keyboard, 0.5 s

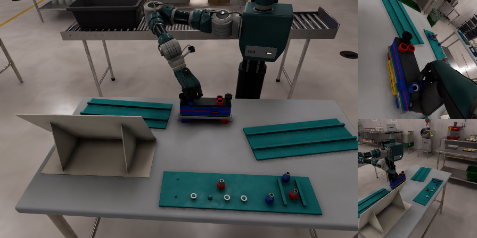R 31 637 870, -1 100 0, 68 1 -73, 16, tips 17 25 107, 17 69 108, 6 44 74, -10 41 66, -21 40 59. Base. Camera 751, -2 66 75, 100 4 0

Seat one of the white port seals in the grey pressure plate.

> a1 r40 s1
